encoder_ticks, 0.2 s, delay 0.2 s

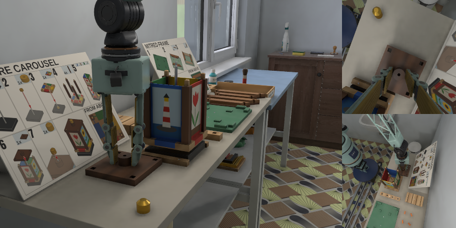R joints 4 49 106 0 25 -109, 790 -50 43, 0 0 -100, 97 26 0, 42. Torso joints 144. Camera 329 661 384, 41 -87 -27, -91 -43 0
2091,2603,3251,2049,2337,810,42,144

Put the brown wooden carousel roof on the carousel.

2091,2597,3252,2049,2341,810,23,144
